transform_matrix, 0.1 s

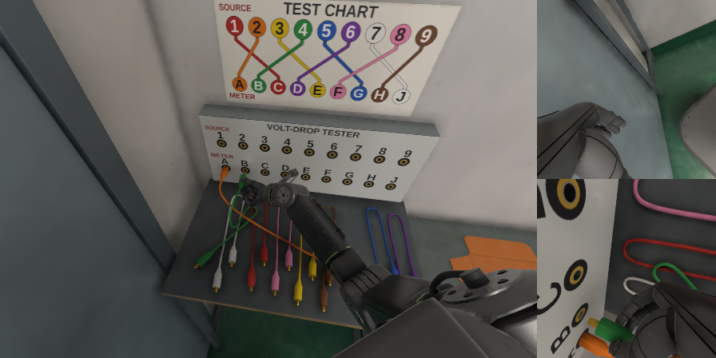R 643 -197 975, 88 47 9, 7 6 -100, 14, tips 13 25 104, 20 52 105, 6 53 105, -8 36 47, -18 36 43. L 123 223 793, -34 6 -94, -94 4 34, 81, tips 13 10 103, 18 -89 104, 3 -90 105, -11 -90 102, -24 -88 86. Base. Head -26 47. Camera 123 -35 1574, 61 -30 -73, -43 -90 0
right matrix: 0.471 0.074 0.879 0.643 -0.882 0.056 0.468 -0.197 -0.015 -0.996 0.091 0.975; gripper: 0.014; thumb: 0.013 0.025 0.104; index: 0.020 0.052 0.105; middle: 0.006 0.053 0.105; ring: -0.008 0.036 0.047; little: -0.018 0.036 0.043
left matrix: -0.060 -0.938 -0.340 0.123 -0.997 0.040 0.065 0.223 -0.047 0.343 -0.938 0.793; gripper: 0.081; thumb: 0.013 0.010 0.103; index: 0.018 -0.089 0.104; middle: 0.003 -0.090 0.105; ring: -0.011 -0.090 0.102; little: -0.024 -0.088 0.086
base: 0.000 0.000 0.000
head: -0.449 0.820

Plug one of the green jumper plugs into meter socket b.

right matrix: 0.483 0.060 0.874 0.650 -0.876 0.062 0.479 -0.203 -0.026 -0.996 0.083 0.975; gripper: 0.000; thumb: 0.015 0.044 0.098; index: 0.018 0.045 0.103; middle: 0.005 0.044 0.101; ring: -0.008 0.035 0.047
left matrix: -0.060 -0.938 -0.341 0.124 -0.997 0.040 0.065 0.223 -0.047 0.343 -0.938 0.792
